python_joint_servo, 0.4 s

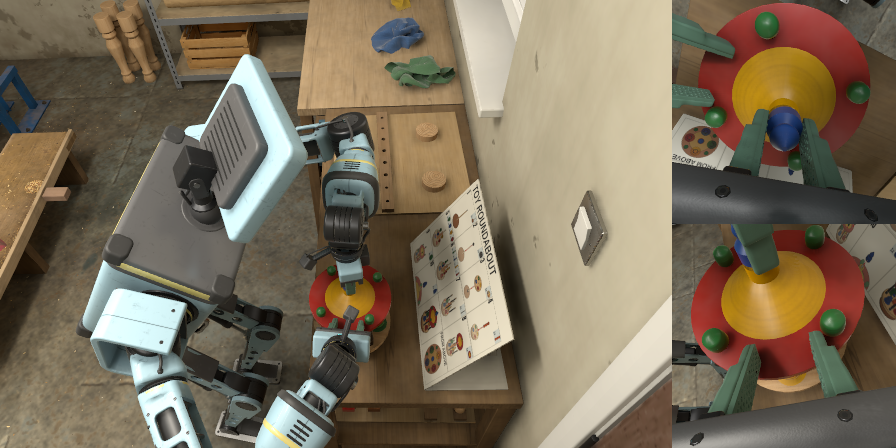R joints 107 59 -68 123 114 -58 -34, 436 -113 172, -1 77 -64, 100 1 0, 45. L joints 136 8 -81 96 104 -100 -73, 431 -32 218, 0 0 -100, -29 96 0, 29. Torso joints 316. Base. Camera 550 -625 1190, -14 61 -78, 99 14 -6
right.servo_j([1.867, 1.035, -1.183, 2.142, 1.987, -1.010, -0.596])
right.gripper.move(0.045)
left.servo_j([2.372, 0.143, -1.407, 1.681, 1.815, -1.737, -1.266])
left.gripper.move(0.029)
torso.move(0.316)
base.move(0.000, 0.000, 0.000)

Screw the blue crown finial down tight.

right.servo_j([1.871, 1.031, -1.185, 2.140, 1.987, -1.018, -0.590])
left.servo_j([2.336, 0.132, -1.359, 1.675, 1.789, -1.786, -2.164])
left.gripper.move(0.000)
torso.move(0.314)
